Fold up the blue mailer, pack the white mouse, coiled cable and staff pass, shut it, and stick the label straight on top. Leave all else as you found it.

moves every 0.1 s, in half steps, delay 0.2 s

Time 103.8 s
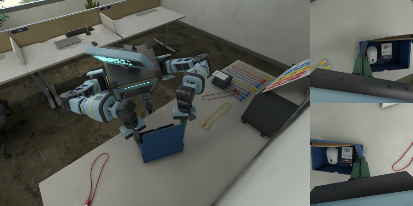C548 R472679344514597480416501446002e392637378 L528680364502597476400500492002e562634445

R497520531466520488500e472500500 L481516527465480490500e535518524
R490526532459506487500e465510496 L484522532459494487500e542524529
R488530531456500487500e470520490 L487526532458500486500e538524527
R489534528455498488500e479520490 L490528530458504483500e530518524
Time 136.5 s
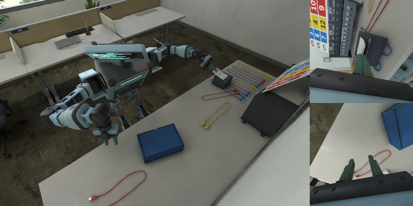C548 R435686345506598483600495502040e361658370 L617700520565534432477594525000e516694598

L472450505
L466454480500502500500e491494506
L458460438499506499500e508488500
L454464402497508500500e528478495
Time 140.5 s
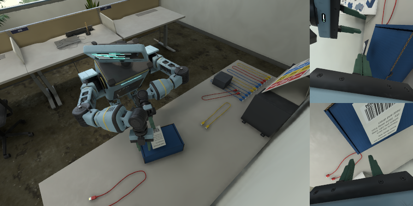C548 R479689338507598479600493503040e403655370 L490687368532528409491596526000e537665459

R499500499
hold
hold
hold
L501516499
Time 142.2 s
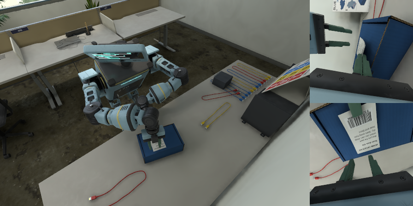C548 R494695344507598479597499526040e415657374 L489702370532528409491596526000e536667458

R506542506 L500500500
R500532503
R499522501 L500498500500500500510
R500516500 L500498500
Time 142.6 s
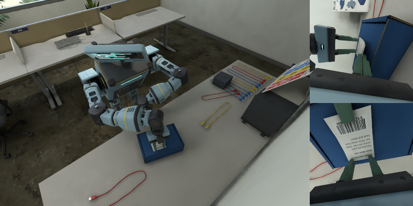C548 R498704347507597479594500533040e420660375 L489702370532528409491596526000e536666458

L499496504
L490494527
L481494552500500500497
L477500568e501482504
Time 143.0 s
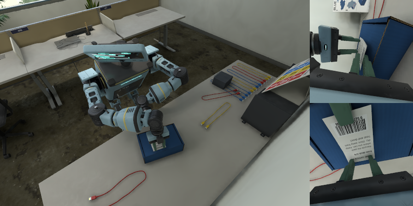C548 R498704347508597478594499533039e419661375 L489701371532528409491596526010e536666458

L476510566500500500494e492466497
L486532540e479466490
L497552508e477484486
L506544486e480500486
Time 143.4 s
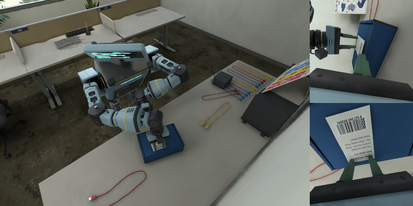C548 R498704347508597478594499533039e419661375 L484702385531528409491596526000e536662459

L509530477e489502491
L511516472e493494496
R499514501 L510510473e494494497
R494514514 L507504482
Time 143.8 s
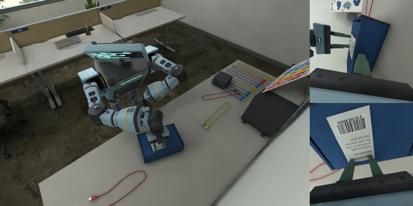C548 R498704347508597478594499533039e419661375 L485710382532528409491596526000e532660456

R489516528
R484516541
R484516547
R484516547
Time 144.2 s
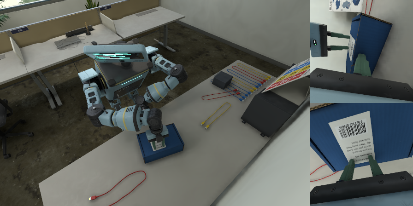C548 R497704350509597477595499532040e417661374 L486711380532528409491596526000e531660456

R483516545
R483516545
R484516547
R486516545
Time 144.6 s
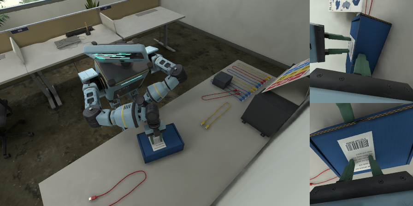C548 R494704358509597477595499532040e413661372 L486711380532528409491596526000e531660456

R483516545e492498497
R483516545e493494499
R484516544e496500499
R489516528
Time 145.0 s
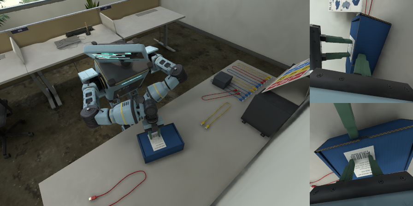C548 R491704366509597477595499532040e411660371 L486711380531528409491596527000e531659456

hold
hold
hold
R489476497 L496490518499500501510
R475442489 L494478540504502499528
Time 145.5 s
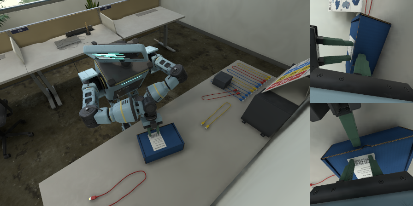C548 R490705370509597477595499532040e409660371 L486711380532528409491596527000e531660456

R448432476 L522464554531512489500
R420454473 L558452558558522476528
R405472470 L573448563568528475500e553374619
R403480470501500501500 L570452566567530476517
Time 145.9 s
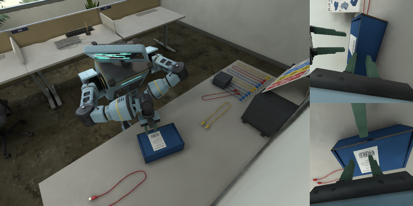C548 R484696368508597479594500533040e405656370 L487707387529535411495593535028e535653461

R403482473501498501500 L566460575560532481500
R404482480501498501514 L563468584555534485510
R405486498503492503500 L559478597548536489500e550494611
R408490518506488503528 L557484606545538492510e569546604
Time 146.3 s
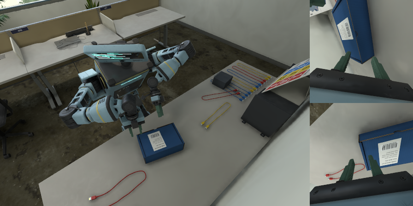C548 R463690361508597479594500533040e385656367 L502697401522568430522566572059e545631486

R413496543508482506500 L557492615545540492500e573580594
R418502565510476507532 L559494616545540492510e560588581
R419502577511472506500 L559492616544540493500e542574574
R422504583513470507500 L559490616544540493511e525554568
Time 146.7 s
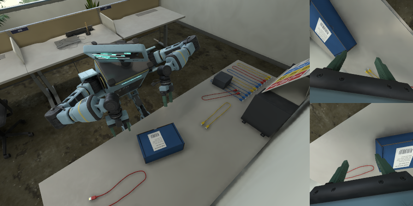C548 R443688365508598483591500542077e366657369 L514693423511587452548538579079e558637508

R443504562508478506500 L560488618545540492500
R477502528506490503500 L561488616544540490500
R497500506 L545492582531530495500
L520498537516512499500
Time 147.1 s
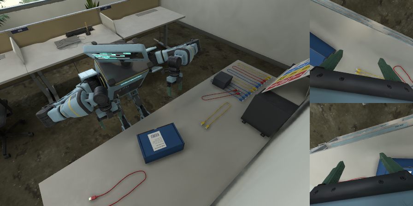C548 R428689380507599490581500558100e353659372 L527690447505597478572511568100e564649524

hold
L500500500
L501502501501500499500
hold
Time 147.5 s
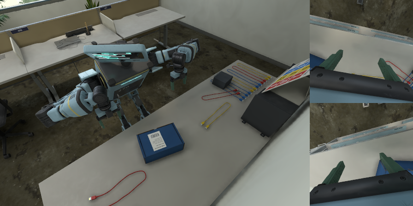C548 R427689381506599492581500559100e353659373 L532689458505599491581501559100e564651530

L500500500
R503500500
hold
R501500501
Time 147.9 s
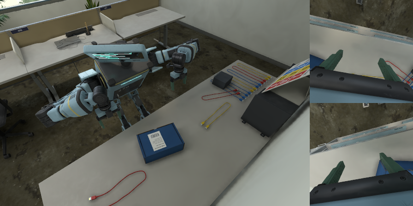C548 R427689381506599492581500559100e353659372 L533689458506599492581500559100e564651529

hold
hold
hold
hold
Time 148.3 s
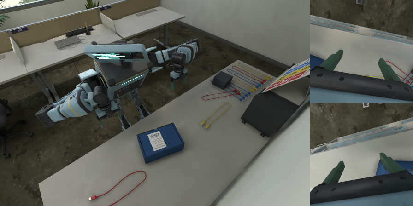C548 R428689381506599492581500559100e353659372 L532689458506599492581500559100e564651529

hold
hold
hold
hold
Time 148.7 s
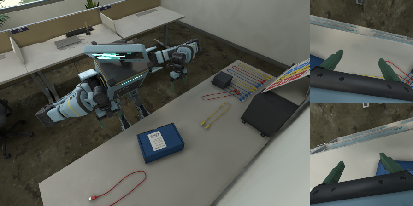C548 R428689381506599492581500559100e353659372 L532689458506599492581500559100e564651529

hold
hold
hold
hold
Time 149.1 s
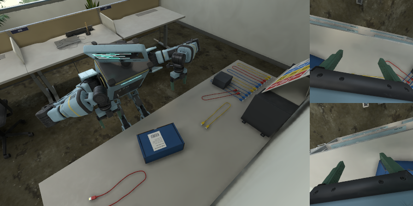C548 R428689381506599492581500559100e353659372 L532689458506599492581500559100e564651529

done
